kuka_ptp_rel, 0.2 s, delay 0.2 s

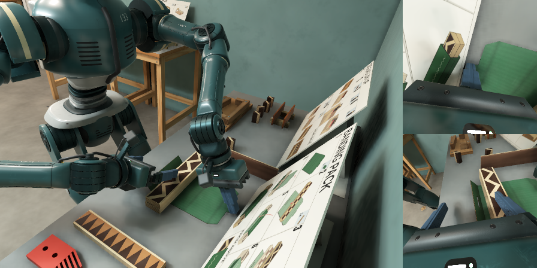R joints 43 51 -61 104 -62 54 -78, 399 -70 41, -10 88 -47, 98 16 10, 110. L joints 94 -5 -122 55 -94 57 -13, 619 -17 15, 42 7 -90, -89 -15 -43, 0. Torso joints 383. Base. Camera 824 -413 500, -53 65 -54, 75 66 6

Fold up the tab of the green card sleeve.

R: GRIP(109.6)
L: PTP_REL {A1 0.32, A2 0.13, A3 0.10, A4 0.40, A5 0.06, A6 0.17, A7 0.13}
